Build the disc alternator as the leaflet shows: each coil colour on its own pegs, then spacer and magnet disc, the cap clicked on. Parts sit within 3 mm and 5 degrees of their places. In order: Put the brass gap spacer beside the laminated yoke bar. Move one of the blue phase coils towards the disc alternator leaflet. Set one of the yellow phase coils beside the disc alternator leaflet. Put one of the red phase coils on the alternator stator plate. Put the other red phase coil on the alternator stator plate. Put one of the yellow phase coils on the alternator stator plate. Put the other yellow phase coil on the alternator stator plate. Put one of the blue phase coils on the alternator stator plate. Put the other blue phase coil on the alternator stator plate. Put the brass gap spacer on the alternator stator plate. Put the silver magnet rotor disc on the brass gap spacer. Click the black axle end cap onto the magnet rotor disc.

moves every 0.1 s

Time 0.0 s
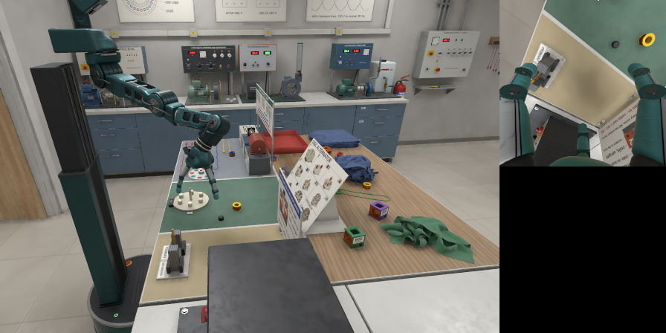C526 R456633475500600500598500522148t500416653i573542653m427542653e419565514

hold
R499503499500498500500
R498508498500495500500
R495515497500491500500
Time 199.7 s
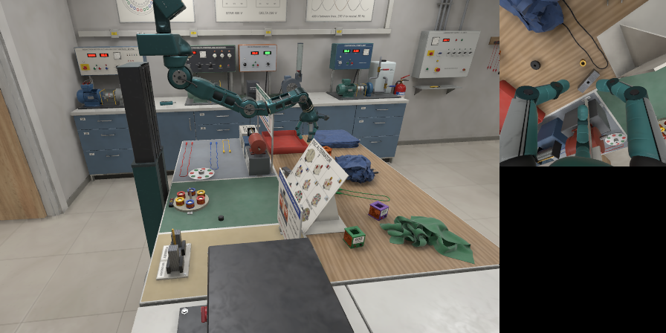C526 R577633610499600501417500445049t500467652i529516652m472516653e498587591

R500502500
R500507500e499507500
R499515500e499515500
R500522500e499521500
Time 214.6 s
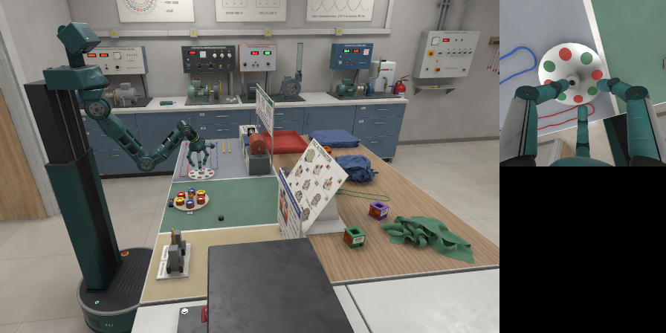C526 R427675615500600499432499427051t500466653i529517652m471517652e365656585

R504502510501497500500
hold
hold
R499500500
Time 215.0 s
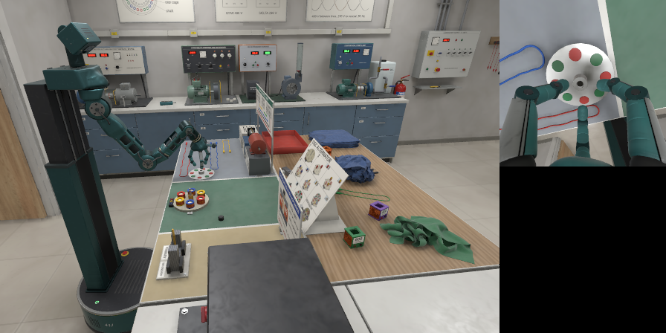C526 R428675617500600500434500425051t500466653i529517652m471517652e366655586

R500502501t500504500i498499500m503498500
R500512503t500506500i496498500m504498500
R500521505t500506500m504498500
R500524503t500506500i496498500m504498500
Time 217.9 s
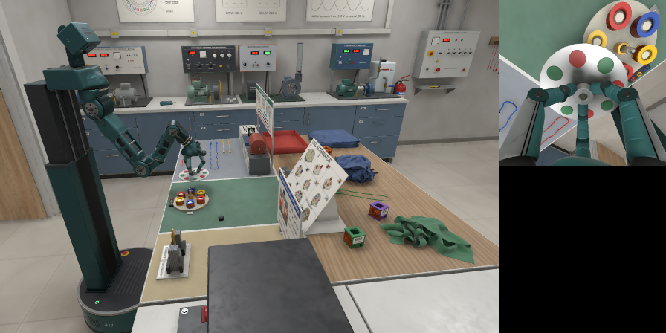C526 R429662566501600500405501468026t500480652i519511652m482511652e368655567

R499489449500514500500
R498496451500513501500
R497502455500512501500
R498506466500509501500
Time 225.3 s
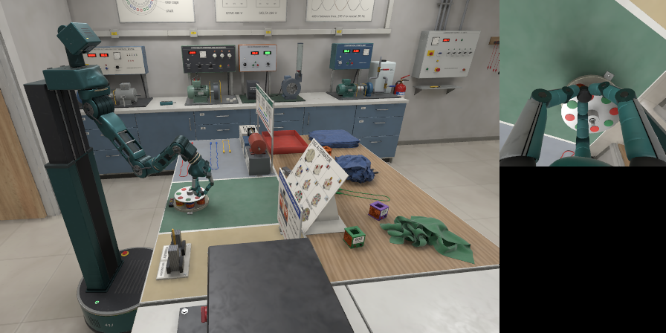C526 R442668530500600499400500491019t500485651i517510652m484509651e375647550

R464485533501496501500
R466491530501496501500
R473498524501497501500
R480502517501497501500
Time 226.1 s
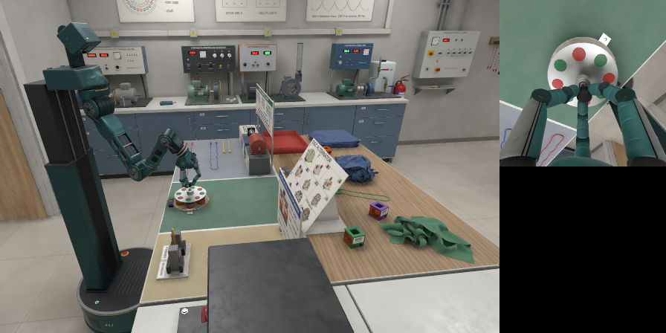C526 R428666542500600500401500485019t500485651i517510652m484509651e366655557

Rt500518490m525487484
R501503501i474486483m525487484
R503507501i474486483m525487484
R503509500i474486483m525487484
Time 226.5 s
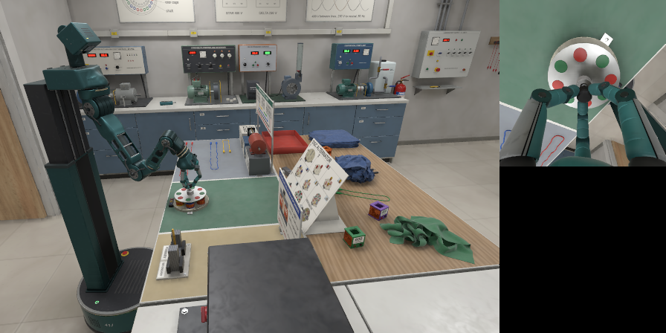C526 R429668543500600500401500485019t500485651i517510652m484509651e366655557

R501508500i474486483m525487484
R500507500i474486483m525487484
R500507500i474486483m525488484
R500509500i474486483m525488484
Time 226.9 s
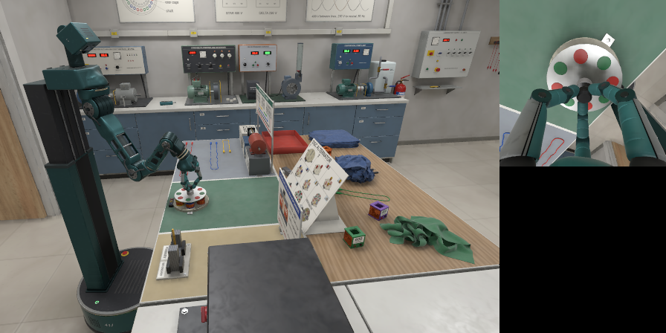C526 R428670543500600500401500485018t500485651i517510651m484509651e365656557

R500511500i474486484m525488485
R501510500i474486484m525488485
R501508500i474486483m525488484
Ri474486484m525488485
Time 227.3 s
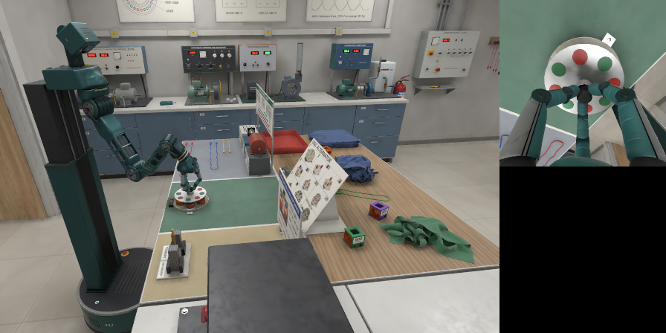C526 R428672543501600500401501485018t500485651i517510651m484509651e363656558

Ri474486484m525488485
R501504500i474486484m525488485
R501501500i474486484m525488485
R501498500i474486484m526488485
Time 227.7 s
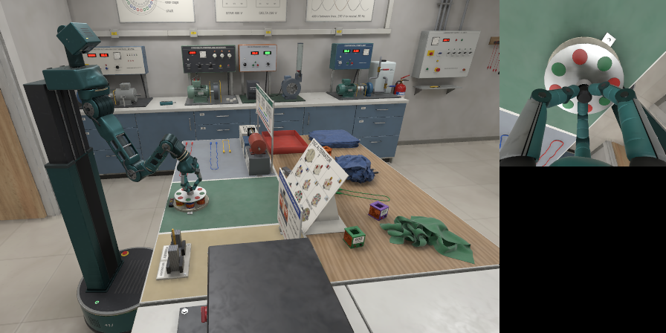C526 R428672543500600500401500485018t500485651i517510651m484509651e364656558

R501496500i474486483m526488484
R501496500i474486483m526488484
Ri474486483m526488484
Ri474486483m526488484
Ri474486483m526488484
Rt500515493i478489487m522490488
R501498500t500506497i491495496m509496496
R501499500t500499500i501500500m499500500
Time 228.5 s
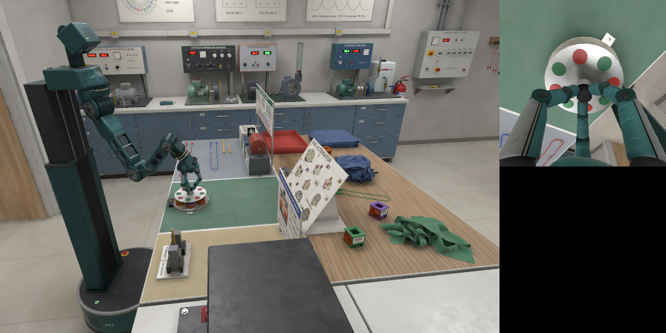C526 R428671543500600500401500485020t500485652i517510652m483510652e364656558

R501500500
Rt500498500i501501500m499501500
R501499500t500498499i501501499m499501499
R500497500t500494500i504502500m496502500
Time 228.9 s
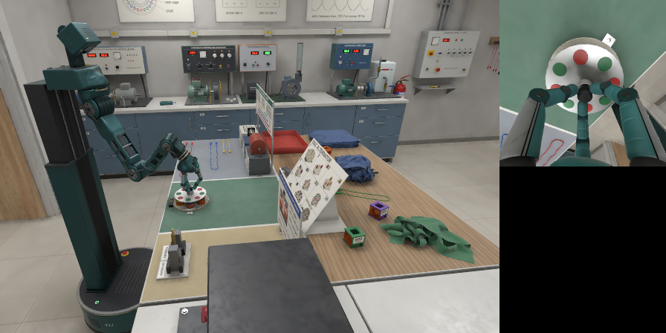C526 R429671543500600500401500485025t500482651i519511652m481511652e364656558

R500490500t500488501i510506500m490506500
R501482500t500483501i513508500m486508500
R507474498t500481500i516509500m484509500
R515469496t500486500i511506500m489506500
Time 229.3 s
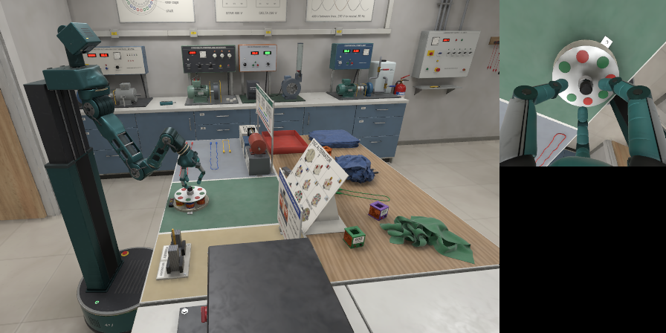C526 R431662542500600500401500485061t500462652i534520652m466520652e369653556

R521467494
R523467494
R519474494
R515483495
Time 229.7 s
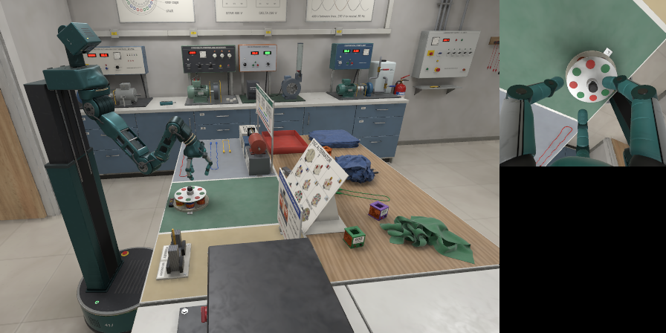C526 R439651540500600500401500485070t500457652i538522652m463522652e381644552

R508492497
R503497499
hold
hold
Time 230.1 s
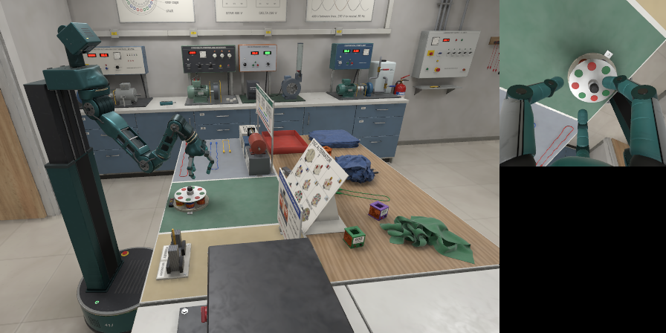C526 R441649539500600500401500485070t500457652i538522652m463522652e383641551

hold
hold
hold
hold
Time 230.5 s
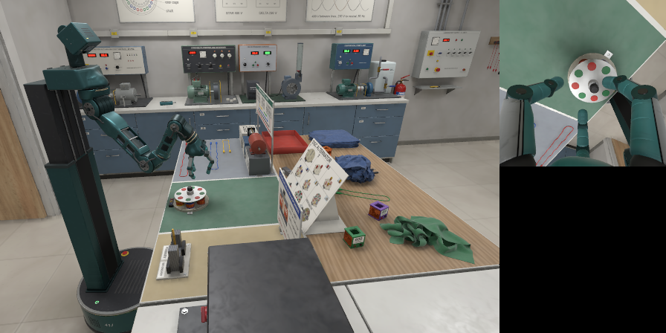C526 R441649539500600500401500485070t500457652i538522652m463522652e383641551

hold
hold
hold
hold
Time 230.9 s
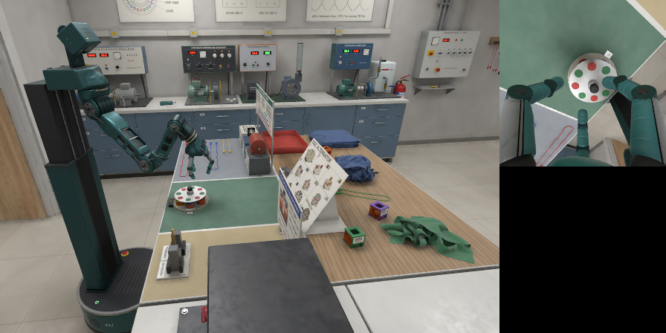C526 R441649539500600500401500485070t500457652i538522652m463522652e383641551

done
